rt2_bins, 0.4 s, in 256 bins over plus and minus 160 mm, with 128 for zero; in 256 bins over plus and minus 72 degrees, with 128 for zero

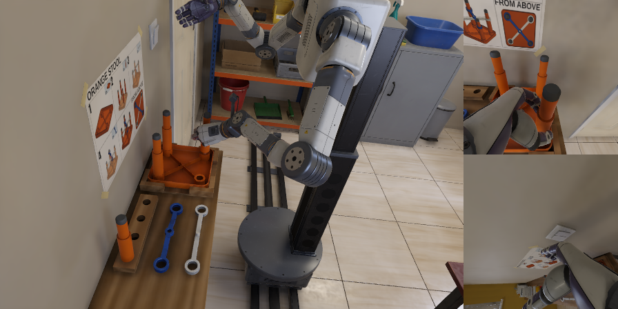R 505 -66 544, -3 99 14, 90 8 -43, 96, tips 15 -12 123, 21 106 124, 4 106 125, -13 107 122, -28 104 102. L 428 78 129, 15 -64 -75, -96 -27 4, 42, tips 15 -16 125, 24 -73 126, 7 -74 125, -10 -42 57, -22 -41 51. Base. Camera 347 1073 839, -2 -78 -62, -99 -5 10

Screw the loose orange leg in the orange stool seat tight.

0 128 128 128 128 128 128 0 128 128 128 128 128 128 128 128 128 128 128 128 128 128 128 128 127 143 150 135 136 136 128 127 128 128 129 128 128 128 128 128 130 132 128 129 133 128 128 128
